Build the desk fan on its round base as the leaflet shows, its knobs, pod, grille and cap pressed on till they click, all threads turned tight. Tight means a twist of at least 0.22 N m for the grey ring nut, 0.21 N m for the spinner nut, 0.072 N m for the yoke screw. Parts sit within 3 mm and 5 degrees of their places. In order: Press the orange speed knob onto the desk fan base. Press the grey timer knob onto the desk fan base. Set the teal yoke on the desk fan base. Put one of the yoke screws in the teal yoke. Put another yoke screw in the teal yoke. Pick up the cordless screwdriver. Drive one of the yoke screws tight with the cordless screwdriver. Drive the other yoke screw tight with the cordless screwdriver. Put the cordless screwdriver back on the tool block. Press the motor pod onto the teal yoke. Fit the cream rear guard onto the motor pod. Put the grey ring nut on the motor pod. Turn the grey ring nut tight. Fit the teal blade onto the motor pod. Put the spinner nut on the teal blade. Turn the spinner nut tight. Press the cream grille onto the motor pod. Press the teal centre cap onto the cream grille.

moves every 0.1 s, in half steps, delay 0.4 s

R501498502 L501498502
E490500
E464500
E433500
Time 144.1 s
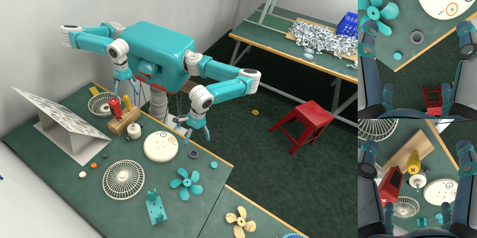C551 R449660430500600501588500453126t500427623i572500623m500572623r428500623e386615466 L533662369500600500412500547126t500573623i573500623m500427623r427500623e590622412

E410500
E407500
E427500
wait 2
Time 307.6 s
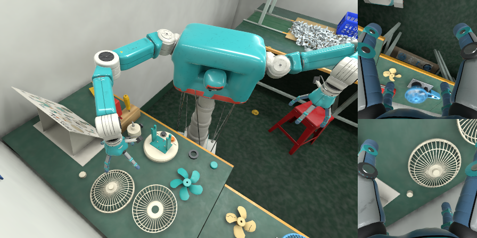C551 R457672341500600500446500416126t500427623i595500610m500573623r404500608e441613413 L645629374500600500579500562124t500569623i569500624m500431624r431500624e699582421

B499495482
B500494481
B499493481
B499493483
B499492481
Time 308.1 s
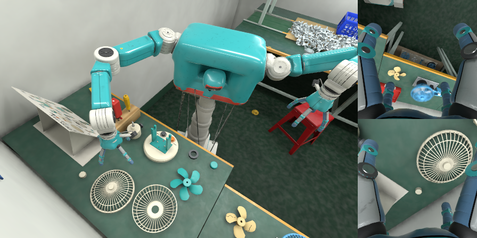C551 R451672348500600500441500419126t500427623i595500610m500573623r404500608e439613420 L641629369500600500582500557124t500569623i569500624m500431624r431500624e697582413

B498491484
B498491484
B498490483
B498489485
B497489486
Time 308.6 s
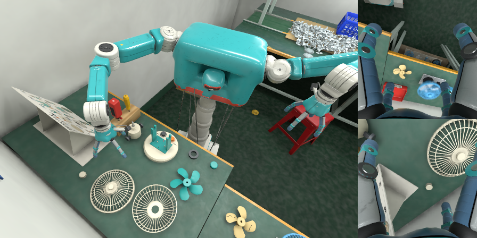C551 R444672355500600500435500424126t500427623i595500610m500573623r404500608e437613428 L635629364500600500586500551124t500569623i569500624m500431624r431500624e694582404

R500496502 B497488487
B498487487
B498487489
B498486492
B498486493
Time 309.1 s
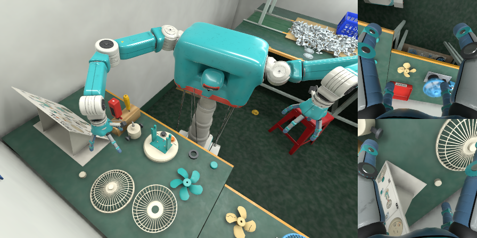C551 R440672361501600500432500427126t500427623i595500610m500573623r404500608e436613435 L630629360500600500588500547124t500569623i569500624m500431624r431500624e692582397

B498486496
B498485497
hold
hold
B498485499
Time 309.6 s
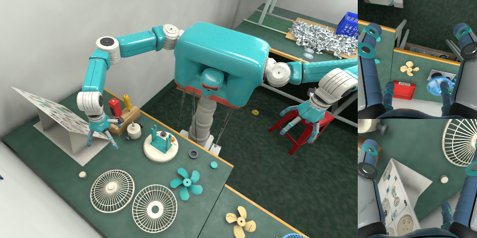C551 R437672365500600500429500429126t500427623i595500610m500573623r404500608e436613438 L627629358500600500590500544124t500569623i569500624m500431624r431500624e690582393

B498485498
B498485496
B498485496
B498485495
B498484494
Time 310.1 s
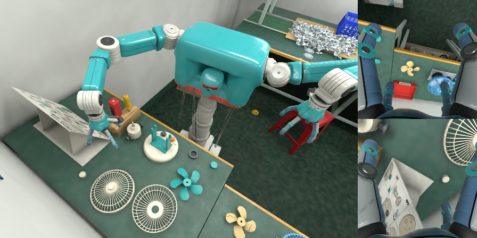C551 R436672366500600500429500430126t500427623i595500610m500573623r404500608e436613439 L627629357500600500590500543124t500569623i569500624m500431624r431500624e690582392

B498484494
B498484493
B498484492
B498483492
B498483491
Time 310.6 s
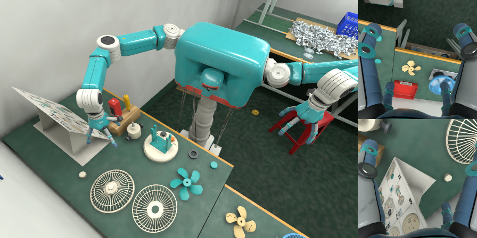C551 R435672368500600500428500431126t500427623i595500610m500573623r404500608e436613441 L625629356500600500591500542124t500569623i569500624m500431624r431500624e689582390

L501498502 B498483490
B499482490
B499482490
R499498503 B498481493
B498481492
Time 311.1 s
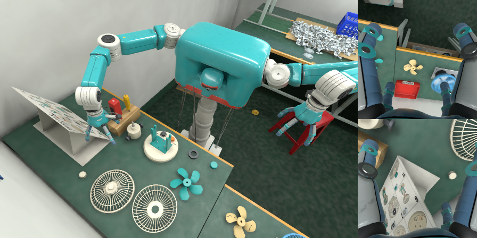C551 R433672372500600500426500433126t500427623i595500610m500573623r404500608e436613445 L623629355500600500592500539124t500569623i569500624m500431624r431500624e687582387

B499481489
B499480490
B498480492
B498480492
B499479490
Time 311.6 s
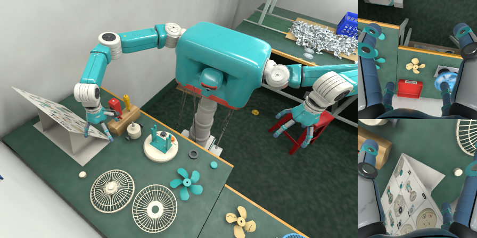C551 R430672377500600500423500436126t500427623i595500610m500573623r404500608e435613450 L620629353500600500593500536124t500569623i569500624m500431624r431500624e685582382

B499479491
B499479493
B499478493
B500478494
B500478494
